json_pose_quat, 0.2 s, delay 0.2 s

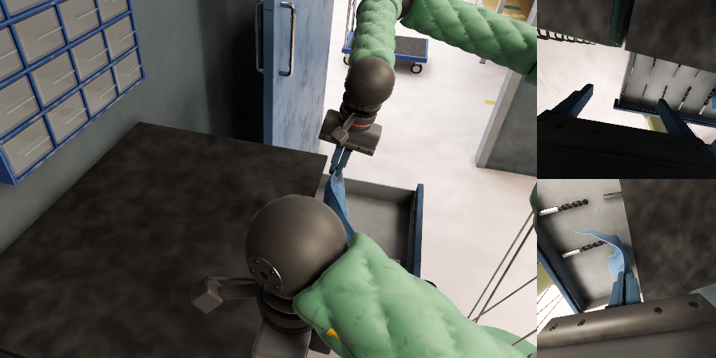R 635 149 209, 18 0 -98, 98 0 18, 2. L 614 627 274, 0 0 -100, 0 -100 0, 110. Camera 565 870 755, 23 -74 -63, -96 -29 1
{"right": {"position": [0.635, 0.149, 0.209], "rotation": [0.065, 0.703, 0.706, 0.065], "gripper": 0.002}, "left": {"position": [0.614, 0.627, 0.274], "rotation": [0.000, 1.000, 0.000, 0.000], "gripper": 0.110}}

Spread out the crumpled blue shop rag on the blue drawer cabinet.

{"right": {"position": [0.730, 0.148, 0.180], "rotation": [0.035, 0.704, 0.708, 0.033], "gripper": 0.000}, "left": {"position": [0.615, 0.627, 0.273]}}
